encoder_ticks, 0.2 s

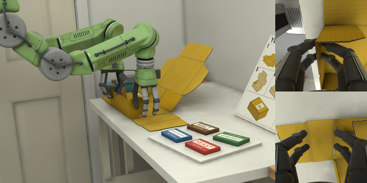R joints -2 1 34 72 136 137 41, 507 -156 48, -2 12 -99, -1 99 12, 57, tips 18 -38 146, 18 36 146, -18 38 146, -18 -37 146. L joints -10 -12 55 59 140 137 -40, 457 84 52, -12 -17 -98, 99 -3 -12, 0, tips 18 5 144, 18 -8 146, -18 -7 146, -18 6 144. Torso joints 796. Base. Camera 10 -1593 467, 30 92 -23, 94 -33 -7
2031,2059,2431,2865,3590,3606,2519,57,18,-38,146,18,36,146,-18,38,146,-18,-37,146,1937,1914,2672,2721,3641,3603,1593,0,18,5,144,18,-8,146,-18,-7,146,-18,6,144,796,0,0,2048

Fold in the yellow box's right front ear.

1978,2082,2427,2835,3564,3635,2552,59,18,-38,146,18,38,146,-18,39,146,-18,-37,146,1936,1918,2661,2716,3646,3594,1599,0,18,-17,132,18,26,123,-18,28,124,-18,-26,124,795,0,0,2048
